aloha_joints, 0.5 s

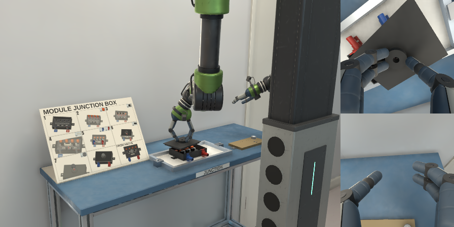R joints 46 -4 97 64 -95 25, 507 -398 1061, 82 4 -58, 4 -100 0, 50, tips 0 -34 145, 12 33 147, -12 33 147. L joints -35 2 89 -39 -92 -90, 434 49 954, -3 -1 -100, 57 82 -3, 26, tips 0 22 145, 12 -22 147, -12 -21 146. Torso joints 845. Base. Camera -725 977 1434, 78 -58 -24, -60 -80 0
[-0.617, 0.027, 1.555, -0.672, -1.598, -1.576, 0.21, 0.000, 0.022, 0.145, 0.012, -0.022, 0.147, -0.012, -0.021, 0.146, 0.804, -0.071, 1.693, 1.118, -1.661, 0.439, 0.39, 0.000, -0.034, 0.145, 0.012, 0.033, 0.147, -0.012, 0.033, 0.147, 0.845, 0.000, 0.000, 0.000]

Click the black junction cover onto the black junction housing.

[-0.682, 0.093, 1.415, -0.666, -1.463, -1.615, 0.09, 0.000, 0.009, 0.141, 0.012, -0.010, 0.144, -0.012, -0.010, 0.143, 0.804, -0.072, 1.694, 1.118, -1.662, 0.438, 0.40, 0.000, -0.034, 0.145, 0.012, 0.033, 0.147, -0.012, 0.033, 0.147, 0.845, 0.000, 0.000, 0.000]
